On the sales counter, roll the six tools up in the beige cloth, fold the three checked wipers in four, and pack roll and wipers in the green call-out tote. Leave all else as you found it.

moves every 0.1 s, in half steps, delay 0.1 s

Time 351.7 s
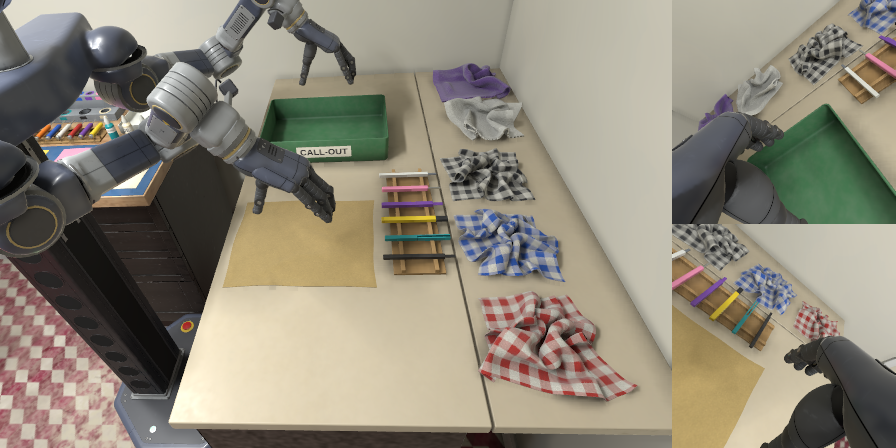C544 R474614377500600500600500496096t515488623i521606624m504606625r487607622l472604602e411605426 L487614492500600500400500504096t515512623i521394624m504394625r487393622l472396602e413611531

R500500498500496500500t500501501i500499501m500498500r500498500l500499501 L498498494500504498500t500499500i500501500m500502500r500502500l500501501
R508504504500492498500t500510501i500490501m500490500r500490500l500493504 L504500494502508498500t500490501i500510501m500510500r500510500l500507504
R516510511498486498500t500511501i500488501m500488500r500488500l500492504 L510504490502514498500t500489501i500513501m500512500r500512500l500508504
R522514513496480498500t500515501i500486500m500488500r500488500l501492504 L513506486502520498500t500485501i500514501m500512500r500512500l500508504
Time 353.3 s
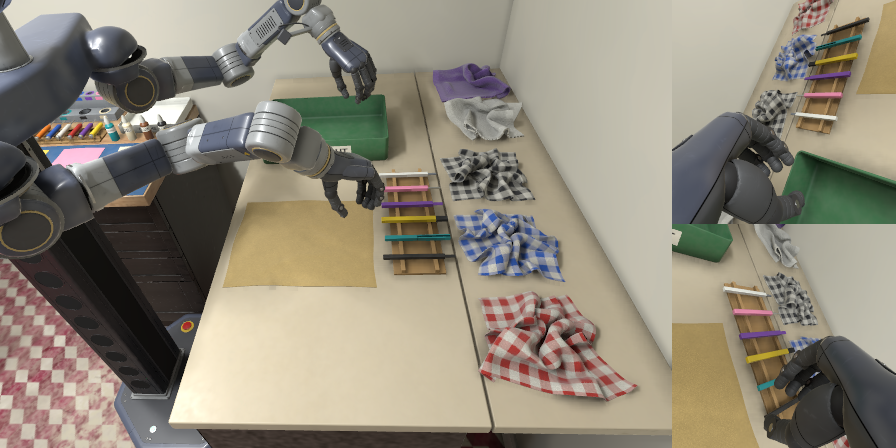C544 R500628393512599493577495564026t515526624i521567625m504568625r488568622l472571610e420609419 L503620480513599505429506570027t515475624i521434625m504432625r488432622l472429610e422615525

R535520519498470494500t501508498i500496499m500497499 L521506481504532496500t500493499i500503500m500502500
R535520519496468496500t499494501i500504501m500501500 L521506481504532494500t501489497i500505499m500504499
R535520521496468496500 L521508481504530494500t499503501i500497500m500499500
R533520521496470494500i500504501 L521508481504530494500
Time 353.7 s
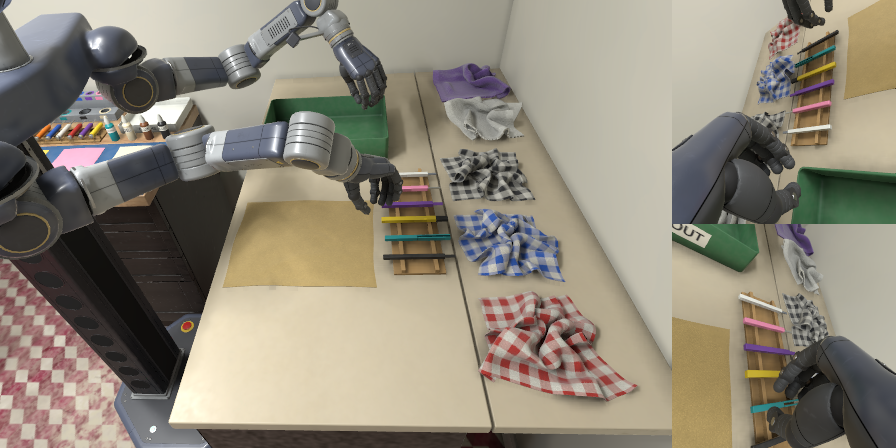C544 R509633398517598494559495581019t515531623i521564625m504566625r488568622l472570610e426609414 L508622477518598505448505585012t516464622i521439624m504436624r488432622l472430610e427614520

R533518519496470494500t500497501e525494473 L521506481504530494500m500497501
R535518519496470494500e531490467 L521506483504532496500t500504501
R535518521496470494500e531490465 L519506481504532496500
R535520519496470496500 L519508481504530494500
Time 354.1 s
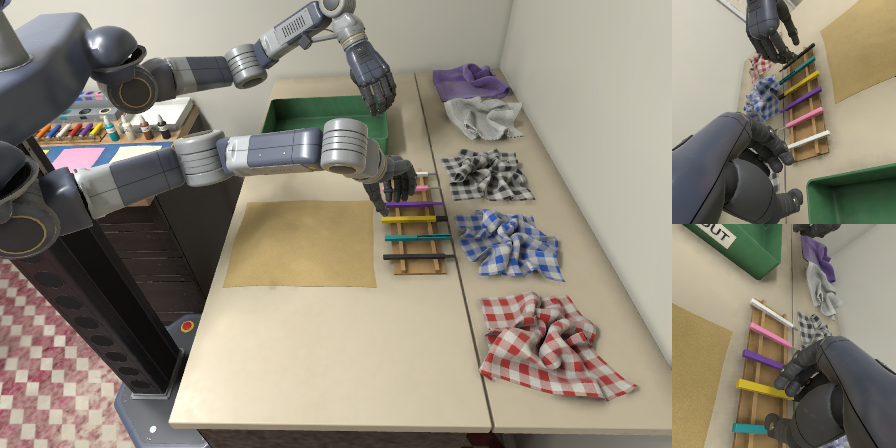C544 R518639404522597495535497594026t515526624i521567625m504567625r488568622l472570610e433608406 L514624472523597503473504596026t515473624i521433625m504433625r488432622l472430610e434611514

R535518519496470496500 L521508481504530494500
R533518519496470494500 L521506481504530494500
R529516517498474494500 L517506485504526496500
R524512513498478496500 L512504488504522496500
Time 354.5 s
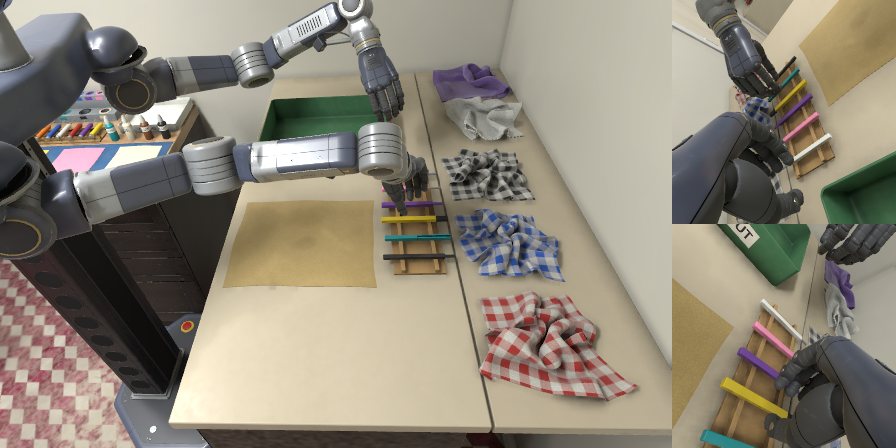C544 R527643409526597497513499599026t515526624i521567625m504567625r488568622l472570610e440606396 L520626469526596500496501600026t515474625i521433625m504433625r488432622l472430610e440608507

R516506509498484498500 L508502490502516496500
R508504504500490498500 L502500492502510498500
hold
L498498498
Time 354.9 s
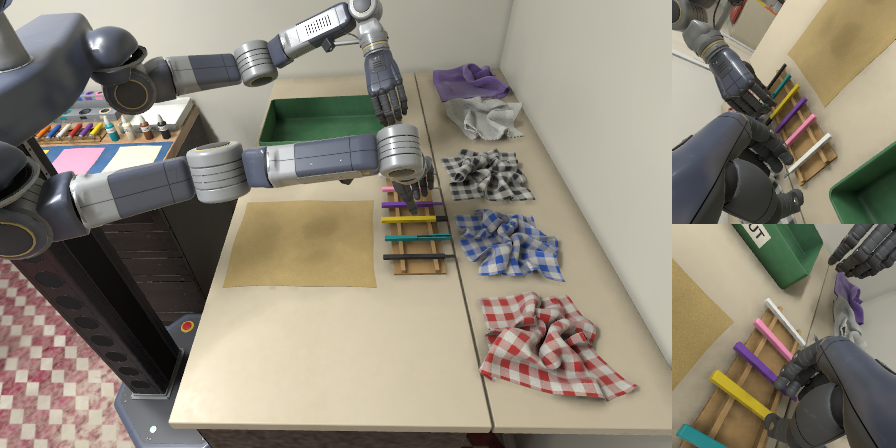C544 R530644410527596499504500600026t515526624i521567625m504567625r488568622l472570610e443603390 L521627467528596499504500600026t515474625i521433625m504433625r488432622l472430610e442606504

hold
hold
R496500498
hold
R494498498 L496498496
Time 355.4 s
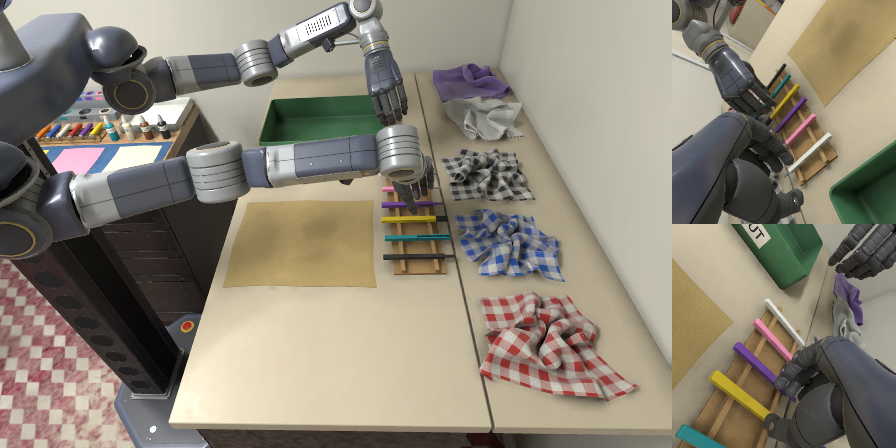C544 R530644411527596499505500600026t515526624i521567625m504567625r488568622l472570610e443603390 L521627468528596499504500600026t515474625i521433625m504433625r488432622l472430610e442606504

R492498496 L494498496
hold
hold
hold
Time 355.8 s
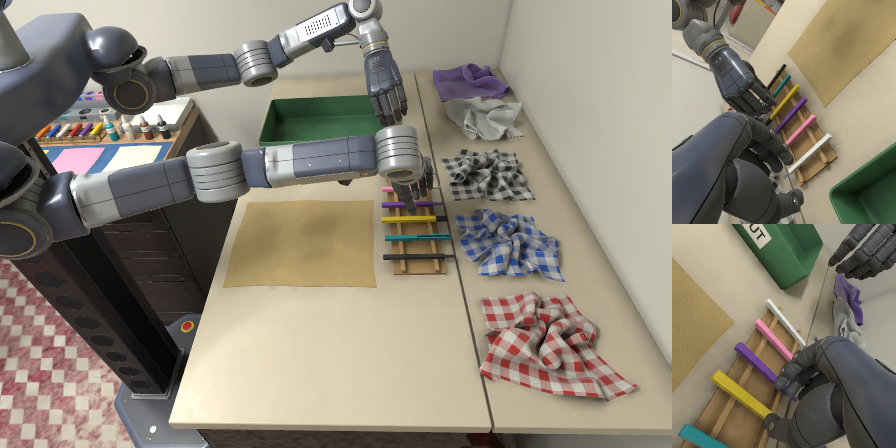C544 R529644410527596499505500600026t515526624i521567625m504567625r488568622l472570610e442604391 L521627467528596499504500600026t515474625i521433625m504433625r488432622l472430610e442606504

hold
R496502498
R496506498
R496514498
R496520496
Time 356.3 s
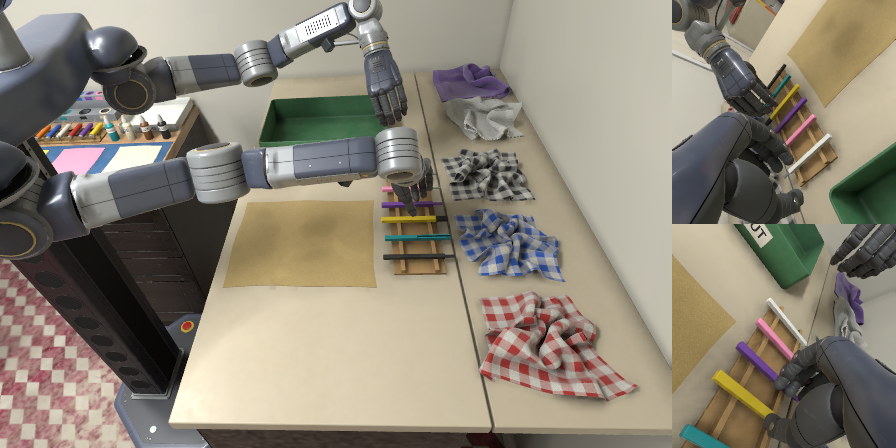C544 R529646410527596499505500600026t515526624i521567625m504567625r488568622l472570610e442604391 L521627467528596499504500600026t515474625i521433625m504433625r488432622l472430610e442606504

R496524496
R498526496
R498526498
R496522498
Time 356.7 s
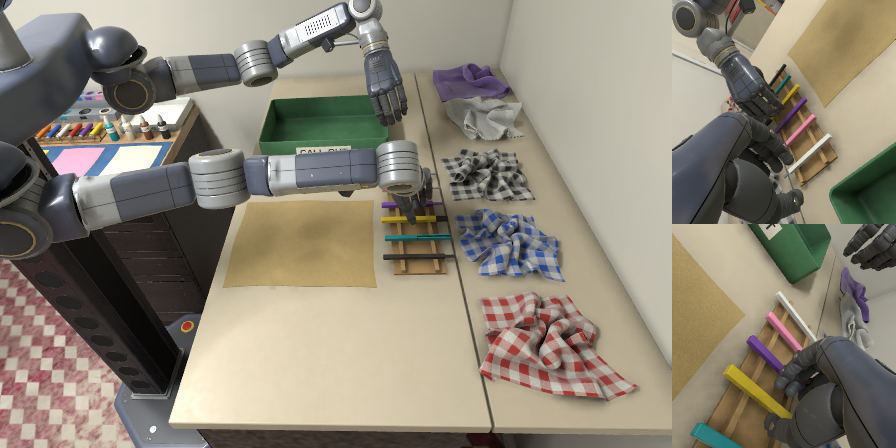C544 R530652410527596499505500600026t515526624i521567625m504567625r488568622l472570610e442607390 L521627467528596499504500600026t515474625i521433625m504433625r488432622l472430610e442606504

R496516498
R496508498
R496504498
hold
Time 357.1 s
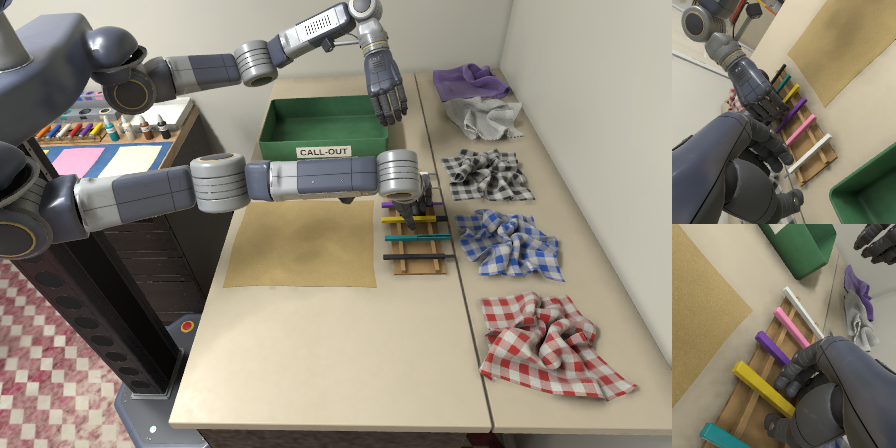C544 R530655410527596499505500600026t515526624i521567625m504567625r488568622l472570610e442609390 L521627467528596499504500600026t515474625i521433625m504433625r488432622l472430610e442606504

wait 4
R496496498
hold
hold
hold
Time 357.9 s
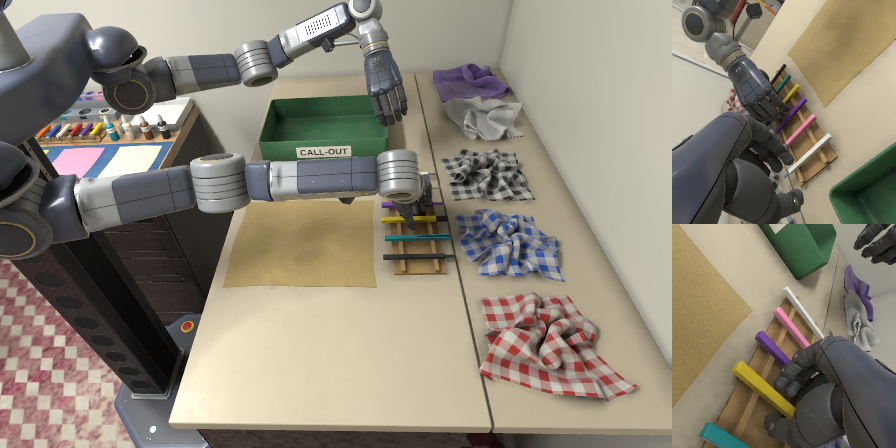C544 R530655410527596499505500600026t515526624i521567625m504567625r488568622l472570610e442609390 L521627467528596499504500600026t515474625i521433625m504433625r488432622l472430610e442606504

Rt500505500i500496500m500496500r500495500l500495500
hold
Rt500505500i500496500m500496500r500495500l500494500
Rt500504500i500496500m500496500r500495500l500494500
Rt500504500i500496500m500496500r500495500l500494500
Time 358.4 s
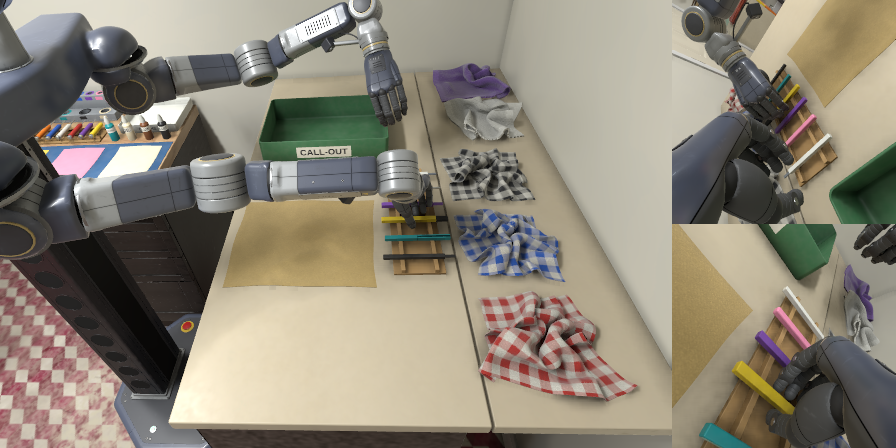C544 R530655410527596499505500600017t515531624i521563625m504563625r488563622l472565610e442609390 L521627467528596499504500600026t515474625i521433625m504433625r488432622l472430610e442606504

Rt500504500i500495500m500496500r500495500l500494500
Rt500504500i500495500m500496500r500494500l500494500
Rt500502500i500495500m500495500r500494500l500494500
Ri500499500m500500499r500497500l500498499
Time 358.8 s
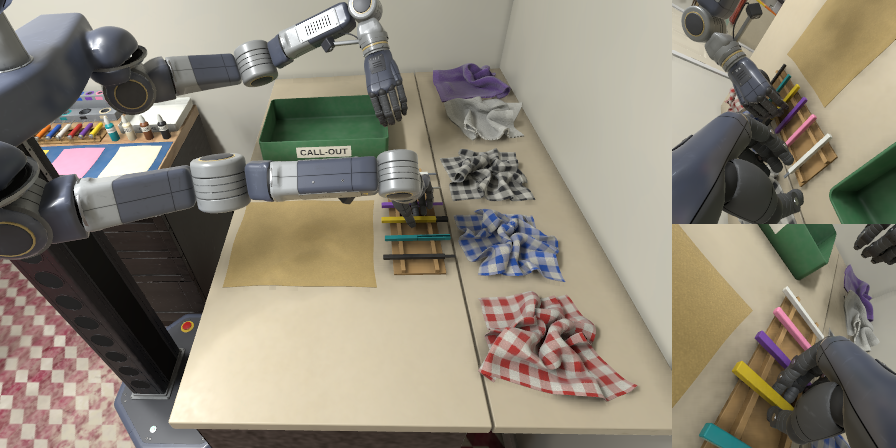C544 R530655410527596499505500600010t515534625i521558626m504558625r487555622l472556610e442609390 L521627467528596499504500600026t515474625i521433625m504433625r488432622l472430610e442606504

Rt501508497i500497498m500500499
Rt501514496i500495498m500499499
Rt501515495i499493497m500497499
Rr500499499
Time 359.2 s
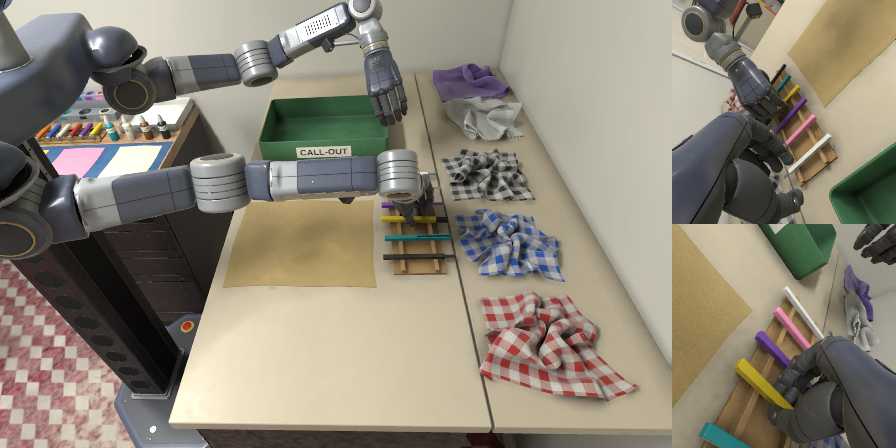C544 R530655410527596499505500600008t516536624i521559626m504559625r487554622l472556609e442609390 L521627467528596499504500600026t515474625i521433625m504433625r488432622l472430610e442606504

Ri499490497m500495499r500497499l501499500
Rm500495498
Rr500498500
hold
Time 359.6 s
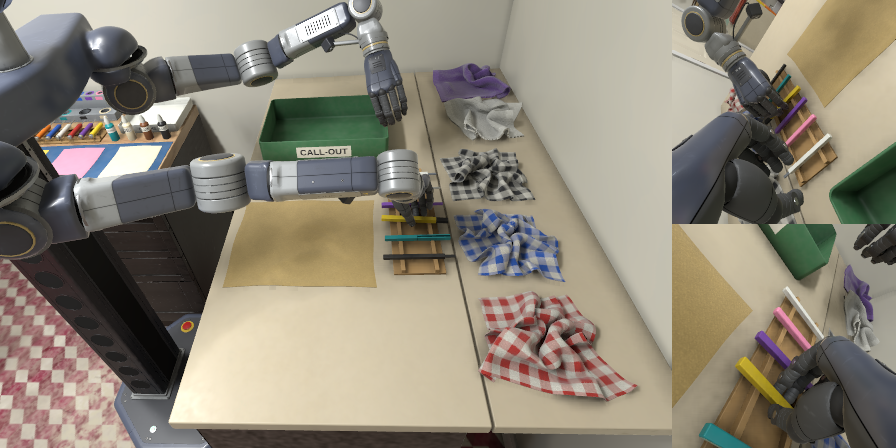C544 R530655410527596499505500600007t515536624i521558626m504558625r487553622l473555609e442609390 L521627467528596499504500600026t515474625i521433625m504433625r488432622l472430610e442606504

R496496498
R496492498
R496482498
R494474500
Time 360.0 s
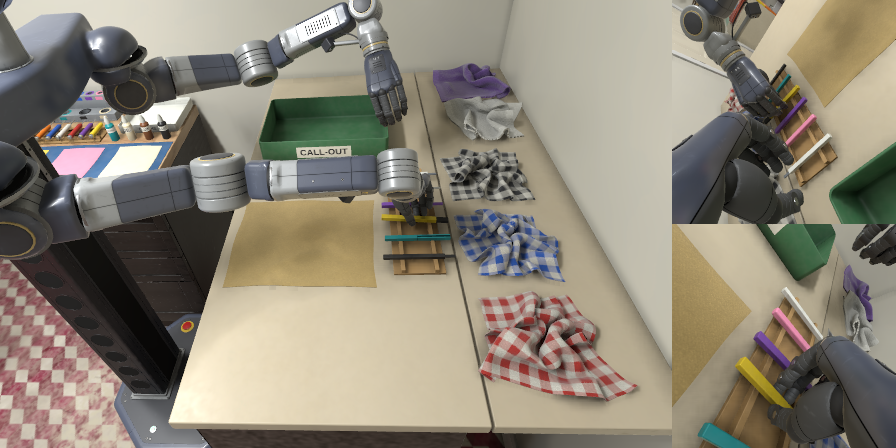C544 R530654410527596499505500600007t516536624i521558626m504558625r487553622l473555609e442609390 L521627467528596499504500600026t515474625i521433625m504433625r488432622l472430610e442606504

R492470500500502498500
R488468498500506498500
R482474495500514500500
R476484497500520500500e478506543
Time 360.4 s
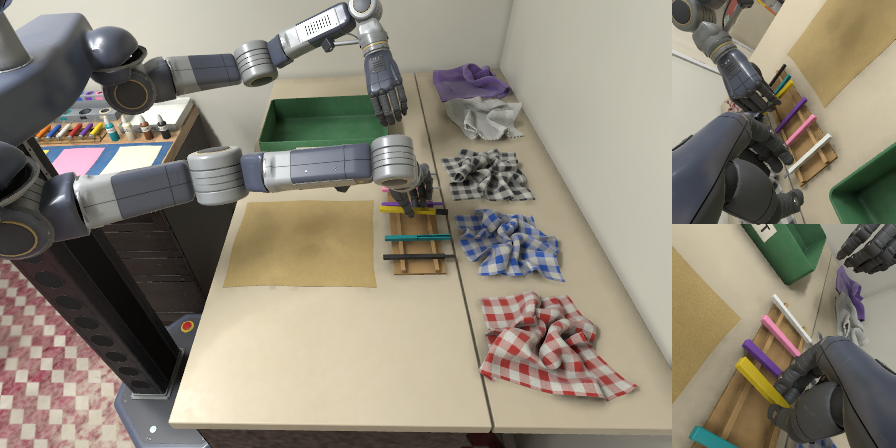C544 R528647410528596498508500600007t516536624i521558626m504558625r487553622l473555609e441607393 L521627467528596499504500600026t515474625i521433625m504433625r488432622l472430610e442606504

R472492497500526500500
R466498497500530500500
R464502495498532502500
R466502495498534502500
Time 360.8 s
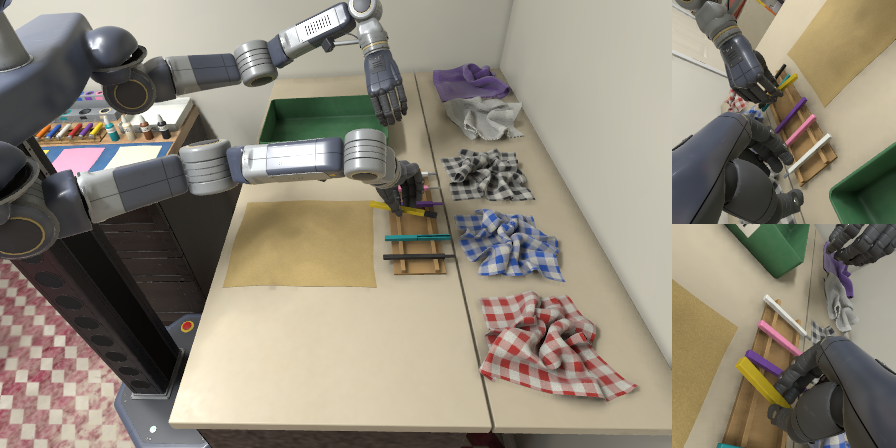C544 R522646409527596492529500596007t516536624i521558626m504558625r487553622l473555609e433611405 L521627467528596499504500600026t515474625i521433625m504433625r488432622l472430610e442606504

R466500495500534500500
R466500495500532500500
R466500495500532500500t499513496e459516532
R466500495500532500500e459514530
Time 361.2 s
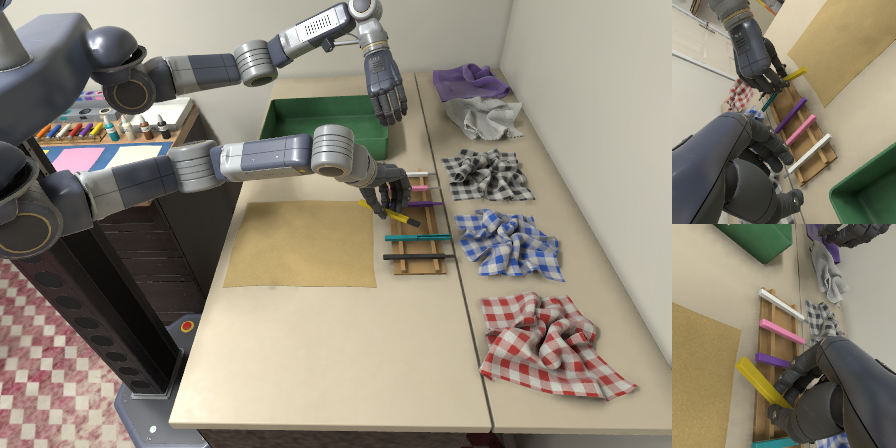C544 R514647408523596485555500583007t515536624i521558626m504558625r487553622l473555609e421618416 L521627467528596499504500600026t515474625i521433625m504433625r488432622l472430610e442606504

R466500495500532500500e457516528
R466502495498534500500e459518524 L496498494
R466502495498534500500e461516521 L498500488
R468502495500532500500 L501504478
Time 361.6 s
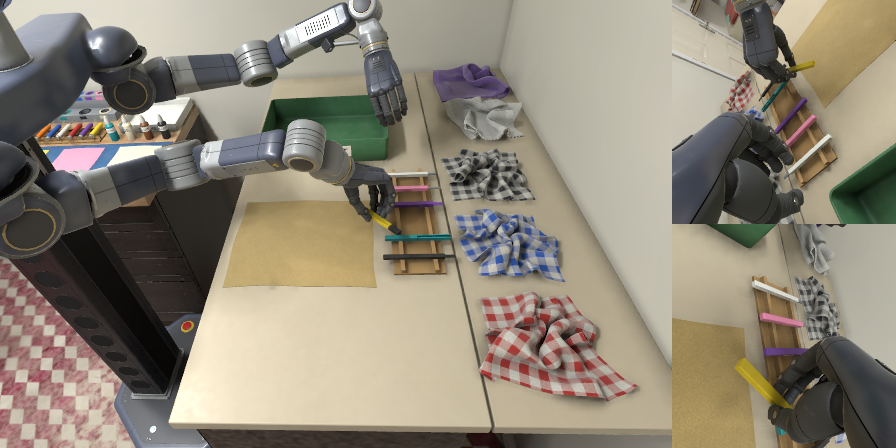C544 R508647407520596480573500569007t515536624i521558626m504558625r487553622l473555609e414620421 L521627467528596499504500600026t515474625i521433625m504433625r488432622l472430610e442606504

R468500495500532500500 L503510468
R466500495500532500500 L506512456e511498482
R466500495500532500500 L506514448
R468500495500534500500 L506516442
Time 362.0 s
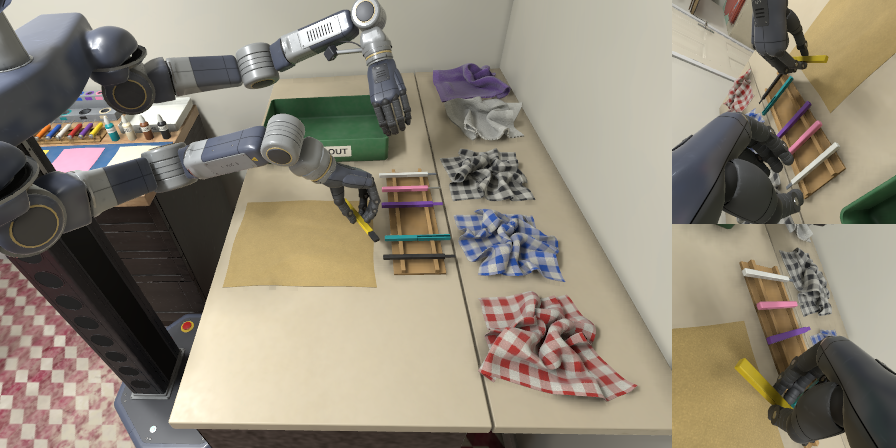C544 R500647406514596476587499549007t515536624i521558626m504558625r487553622l473555609e404624424 L523629459528596499504500600026t515474625i521433625m504433625r488432622l472430610e444606501

R468502495500534500500 L508518440
R466502495500532500500e468506509 L508518438
R466500495498532500500e470504509 L508518438
R466500493500534500500 L508518440
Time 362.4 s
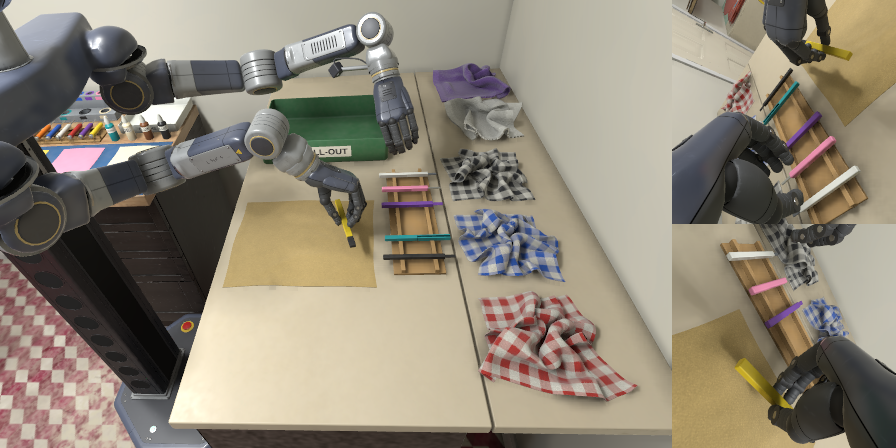C544 R492648405507596473598499522007t515536624i521558626m504558625r487553622l473555609e394627427 L526634444528596499504500600026t515474625i521433625m504433625r488432622l472430610e447608493

R468502495500532500500 L508518442
R472506495500528502500 L508518440
R478510495500522502500 L508518440
R484514495500514500500 L506518442
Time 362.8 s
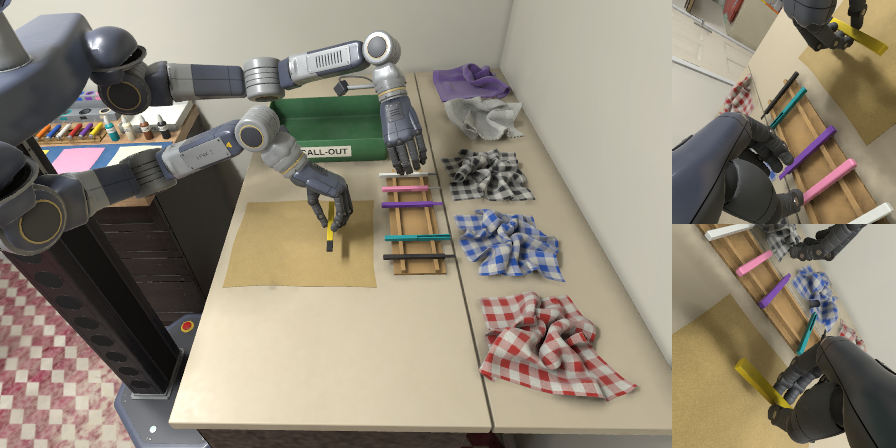C544 R486649404501596472600499500007t515536624i521558626m504558625r487553622l473555609e390630427 L528639431528596499504500600026t515474625i521433625m504433625r488432622l472430610e450609484

R490518498500508500500 L506518450
R494522498 L504520460500502500500
R496522498 L501518472
R498520498 L501516484
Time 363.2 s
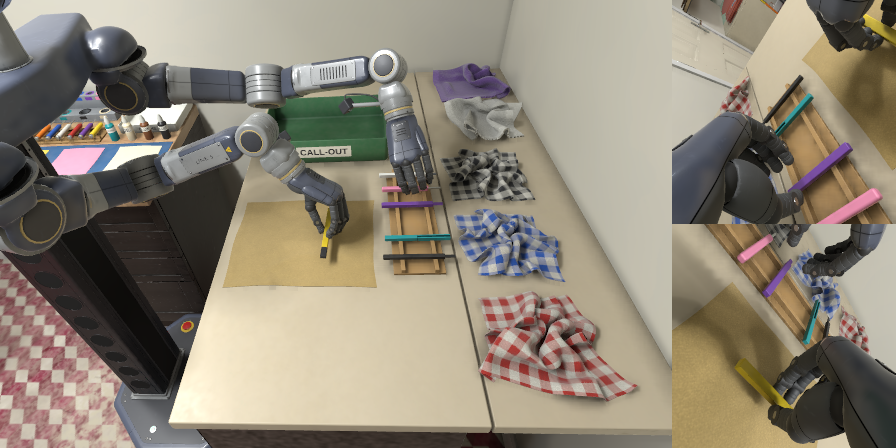C544 R485654404499596472600500496007t515536624i521558626m504558625r487553622l473555609e388633426 L530643423527596499505500600026t515474625i521433625m504433625r488432622l472430610e451609477

R498514500 L498512492
R498510500e500498500 L496508496
L496504498
hold
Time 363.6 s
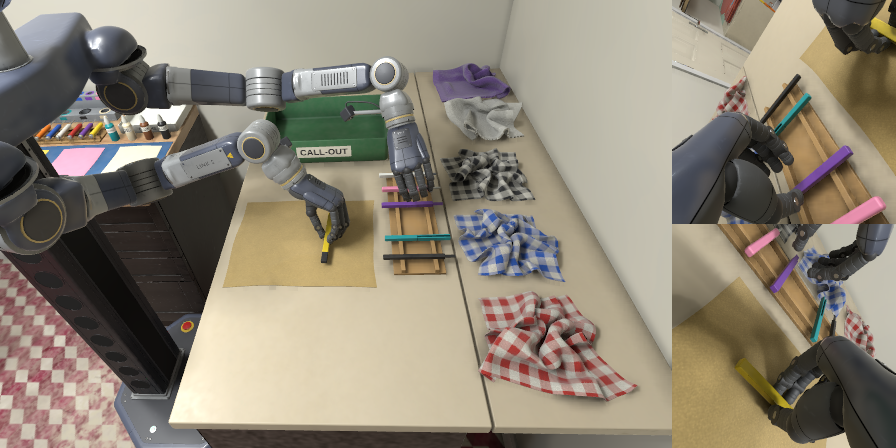C544 R485657404499596472600500497007t515536624i521558626m504558625r487553622l473555609e387634426 L530646422527596499505500600026t515474625i521433625m504433625r488432622l472430610e451610476

hold
hold
hold
R498500498
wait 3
Rt500507498i500495498m500498499 L498502498
Rt501500500i500499500m500499500r500499500 L498506498
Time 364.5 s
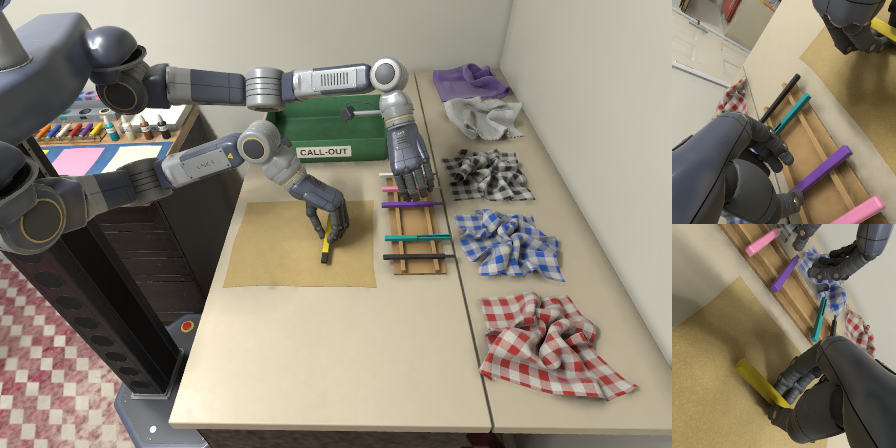C544 R485657404499596472600500497008t515536624i521558626m504558625r487553622l473555609e387634426 L530646422528596499505500600026t515474625i521433625m504433625r488432622l472430610e451610476

Rt500498500i500502500m500502500r500502500l500502500 L496512500500498500500
Rt500497500i500503500m500503500r500504500l500503500 L496516500
Rt500497500i500504500m500504500r500505500l500505500 L498522500
Rt500493500i500508500m500508500r500508499l500508500 L498526498
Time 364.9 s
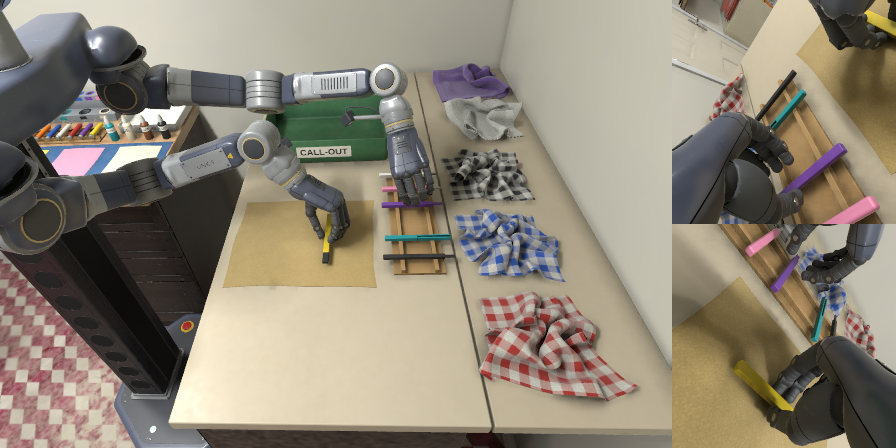C544 R485657404499596472600500497013t515533625i521560626m503560625r487555622l473557609e387634426 L530649422527596499504500600026t515474625i521433625m504433625r488432622l472430610e451612477

Rr500512500l500509500 L496522498
Rr500509500l500509500 L496518498e500500502
Rr500507500l500506500 L498514500
Rr500502500 L498506500
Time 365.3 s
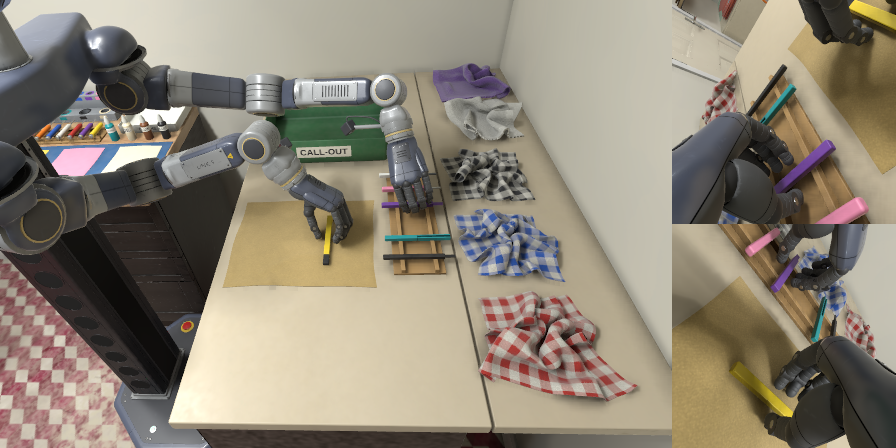C544 R485657404499596472600500497026t515526625i521568626m503567625r487567622l473568609e387634426 L530654422528596499504500600026t515474625i521433625m504433625r488432622l472430610e450614477

L496502498
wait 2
Lt500496500i500501500m500502500r500503500l500503500
Lt500494500i500504500m500505500r500505500l500505500
Lr500505500l500505500
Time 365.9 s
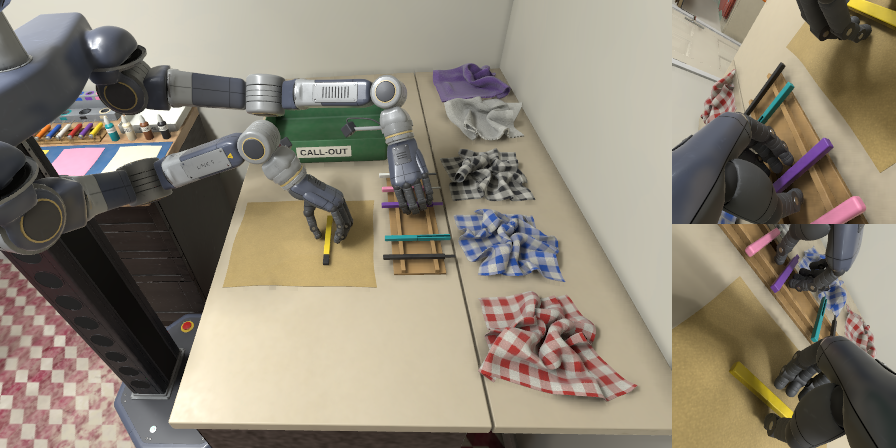C544 R485657404499596472600500497027t515526625i521568626m503567625r487568622l473569609e387634426 L530655422527596499504500600024t515472625i521433625m504433625r488433622l472431610e450614477

Lt500495500i500504500m500505500r500505500l500506500
Lt500495500i500504500m500505500r500505500l500506500
Lt500495500i500504500m500505500r500505500l500506500
Lt500495500i500504500m500505500r500505500l500506500
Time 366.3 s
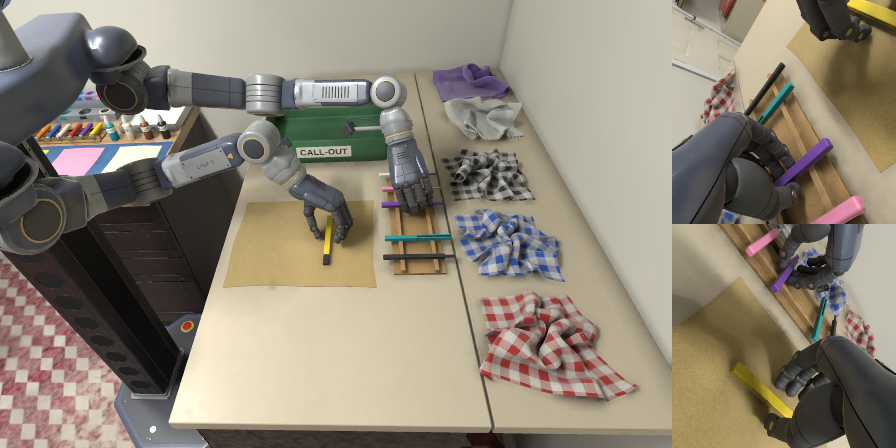C544 R485657404499596472600500497027t515526625i521568626m503567625r487568622l473569609e387634426 L530655422527596499504500600010t515465625i521439625m504440625r488441622l472439610e450614477

Lt500495500i500504500m500505500r500505500l500506500
Lt500499499i500501500m500501499
Lt500493497i500502499m500502498l500501499
Lt501488495i500504498m500503498
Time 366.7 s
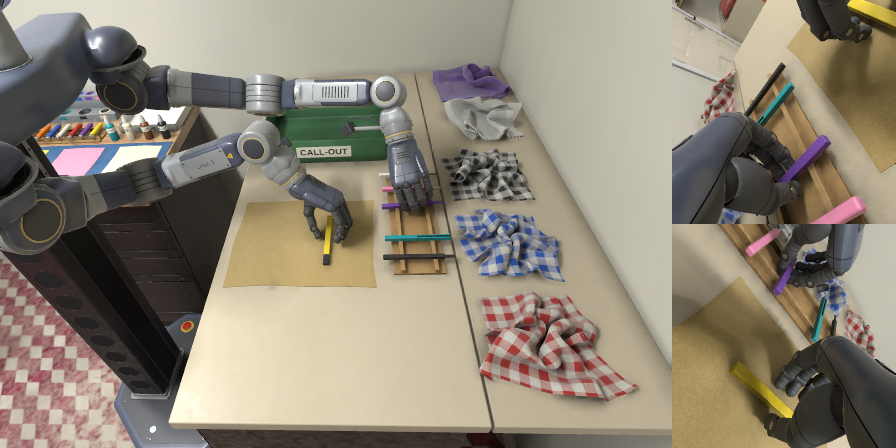C544 R485657404499596472600500497027t515526625i521568626m503567625r487568622l473569609e387634426 L530655422527596499504500600009t515465625i521440625m504442626r488445622l472445610e450614477

Lt501484494i500506497m500504498
Lt501486495
Li499508498m500505498r500501500
Lr500503499
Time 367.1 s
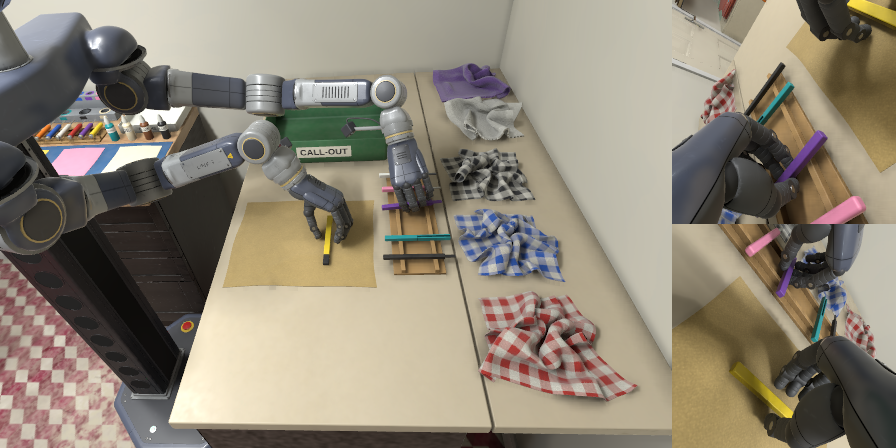C544 R485657404499596472600500497027t515526625i521568626m503567625r487568622l473569609e387634426 L530655422527596499504500600006t516462624i521440625m504442625r488445622l472444609e450614477

Lt500488496
hold
Li500508497r501500500
R500496498 L496496500
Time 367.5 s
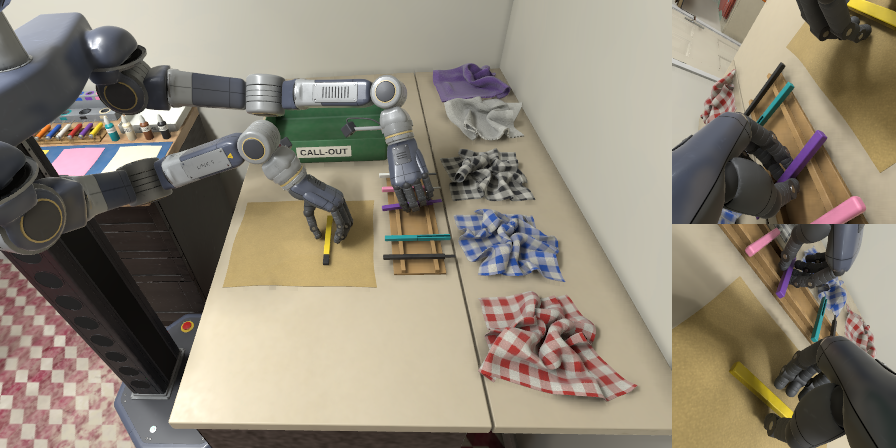C544 R485657404499596472600500497027t515526625i521568626m503567625r487568622l473569609e387634426 L530655422527596499504500600006t516462624i521440625m504442625r488447621l472444609e450614477

R500492498 L496494500
R498486496 L498490498
R496480496 L498484498
R498472494 L496480498
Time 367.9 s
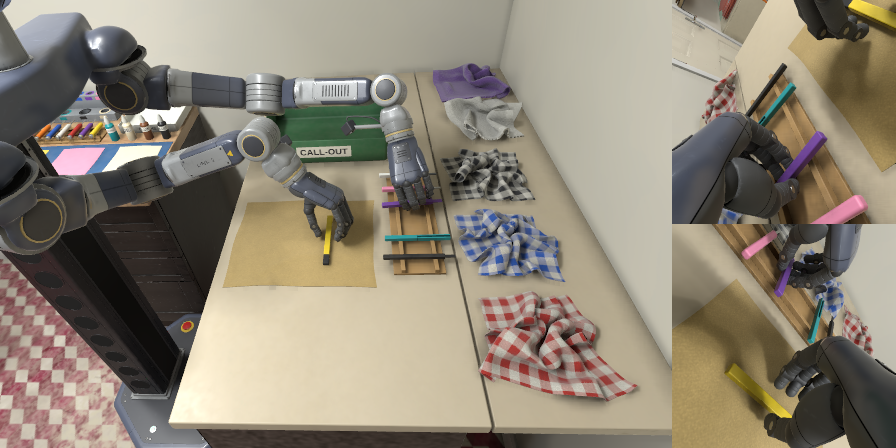C544 R485655404500596472600500497027t515526625i521568626m503567625r487568622l473569609e388633426 L530654422527596499504500600006t515462624i521441625m503442625r488447621l472444609e450614477

R500468492 L496476498
R500468488500496500500 L496476498
R503468484500492500500 L496478498
R507472478500488500500 L496480498
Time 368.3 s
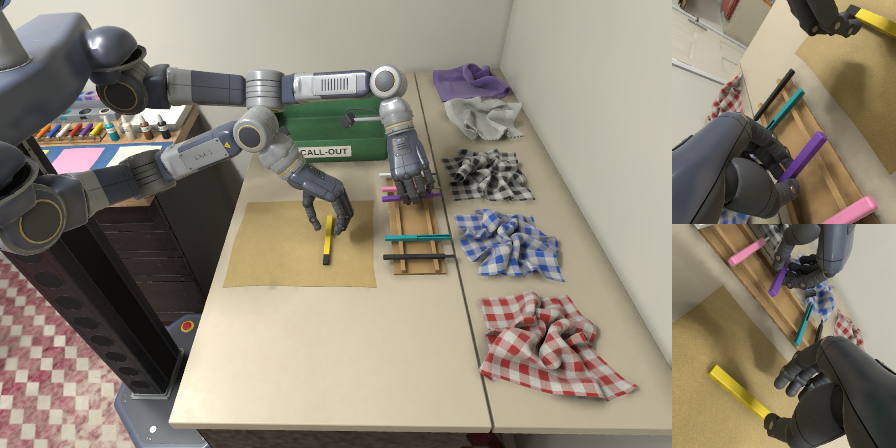C544 R486648402500596472600500499027t515526625i521568626m503567625r487568622l473569609e390630427 L530649422528596499504500600006t515462624i521441625m503442625r488447621l472444609e451612477

R511476472500484500500 L498482498
R513480468500478500500e528480501 L498488498
R513484462500476500500e532480499 L496494498500498500500
R516486461500476500500e538482493 L492496496500494500500
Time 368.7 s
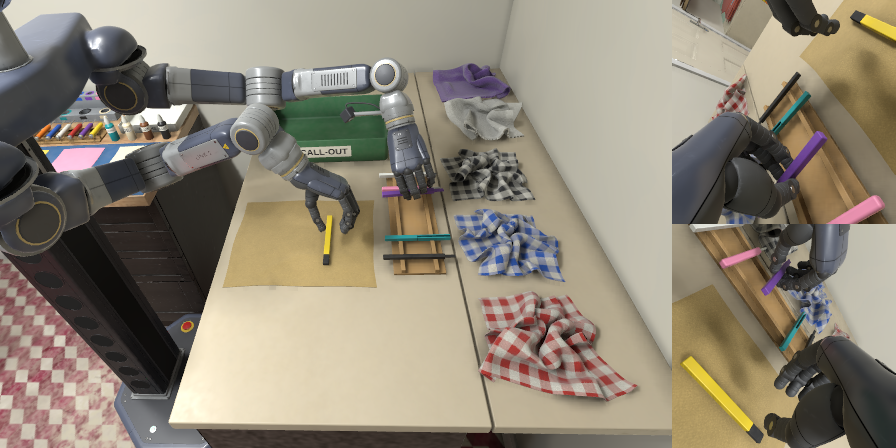C544 R490643395504596472599500515027t515526625i521568626m503567625r487568622l473569609e397625427 L530646422527596499503500600006t515462624i521441625m503442625r488447621l472444609e451610477

R515486463500474500500 L486498493500490500500
R515486463502474500500 L480500491500482500500
R516486461502476498500 L474500487500476500500
R514486460500476498500 L471500485500472500500
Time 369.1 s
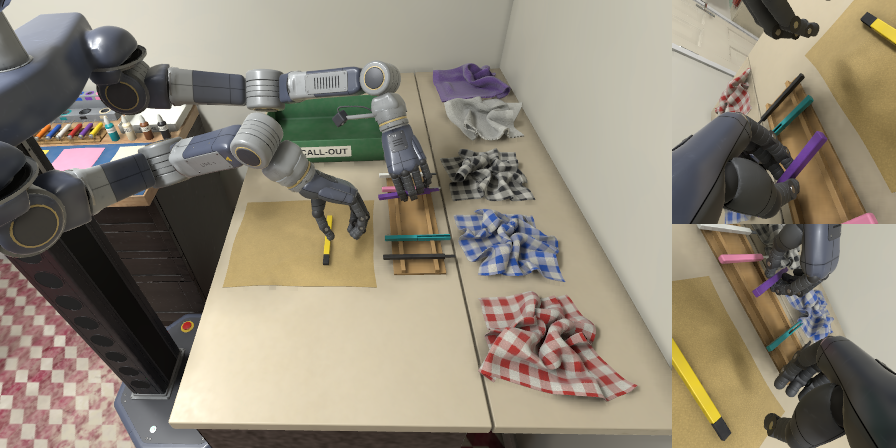C544 R494640386510596474594500534027t515526625i521568626m503567625r487568622l473569609e406621425 L526646420527596503490500600006t515462624i521441625m503442625r488447621l472444609e449614483

R513486462500474500500 L469500483500468500500
R515486463500474500500 L467500481500466500500
R516486461500474500500e551474474 L467502481500468500500
R516488461500474500500e551472470 L467500481500468500500
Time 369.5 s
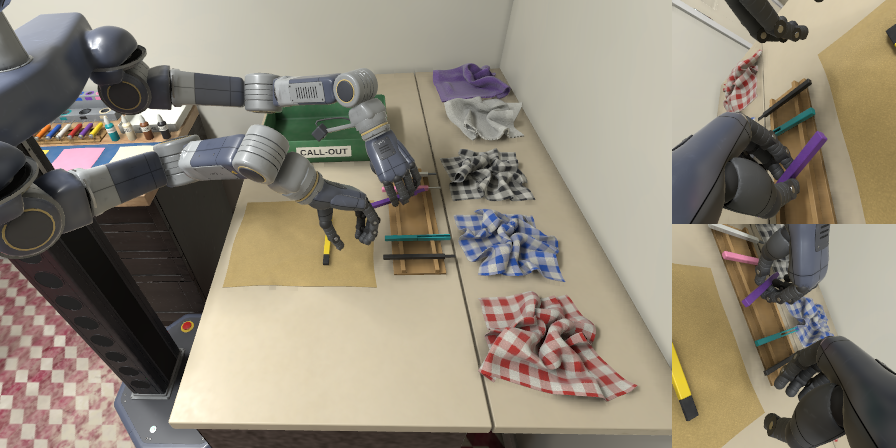C544 R497637379514596476587500550027t515526625i521568626m503567625r487568622l473569609e414618421 L521646417526596509469500595006t515462624i521441625m503442625r488447621l472444609e447618487

R517488463500476500500 L467500481500466500500
R519488469500476500500 L467500481500466500500e500496504
R519488473500474500500 L469500483500466500500
R519492477500474500500 L469500483500466500500
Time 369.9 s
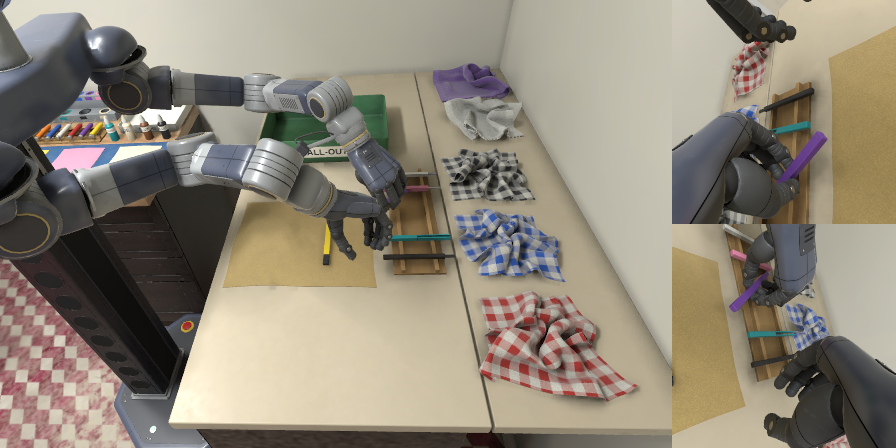C544 R502635372518596479575500566027t515526625i521568626m503567625r487568622l473569609e425613414 L514647413523596515446500584006t515462624i521441625m503442625r488447621l472444609e446618489

R523492483502476500500 L467502483500466502500
R525494487502476500500 L467502483500468500500
R524496489500476500500 L469500481500468500500
R526496491500476500500 L469498483500466500500
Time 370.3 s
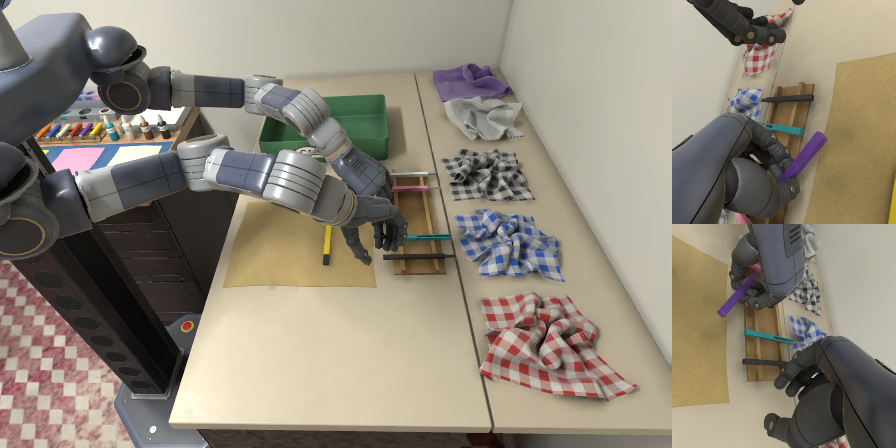C544 R508634369522596483561500579027t515526625i521568626m503567625r487568622l473569609e433609406 L507647410519596520426500568006t515462624i521441625m503442625r488447621l472444609e447618487

R526496491500474500500e528478461 L469498483500466500500
R526496491500474498500 L469500483500466500500
R524496491500474498500 L467502483500466500500e509492464
R524496491500476500500 L467502483500466500500
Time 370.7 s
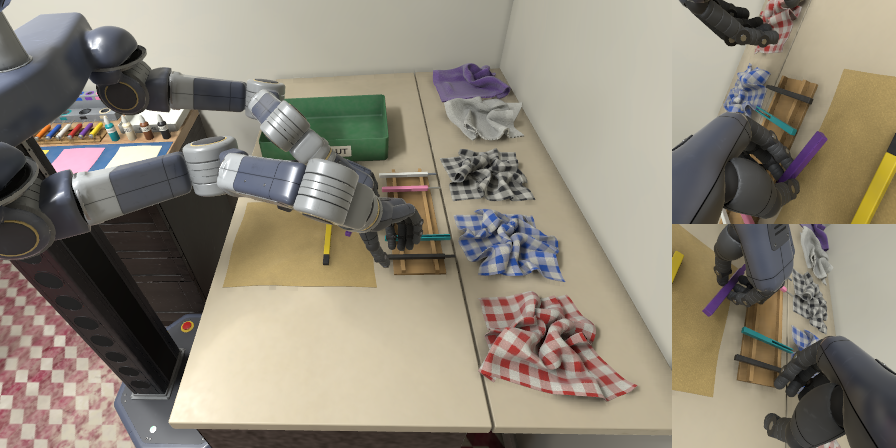C544 R515633367525596488542501591027t515526625i521568626m503567625r487568622l473569609e441604395 L499648406512596524410500543006t515462624i521441625m503442625r488447621l472444609e449618479

R526496491500476500500 L469500483502468500500
R526496491502474498500 L469500485502468500500
R526494493502476498500 L476500487500474500500t500488496m501506497r499500500
R516496495500484500500 L486500493
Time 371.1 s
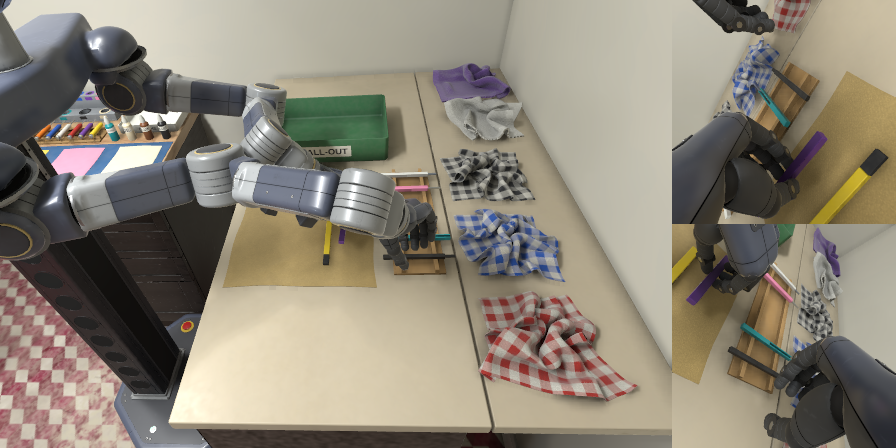C544 R521633365527596493526500597027t515526625i521568626m503567625r487568622l473569609e444602386 L493648403507596527403501523006t515462624i521441625m504442625r488447621l472444609e450617472

L494500500500496502500
hold
hold
hold
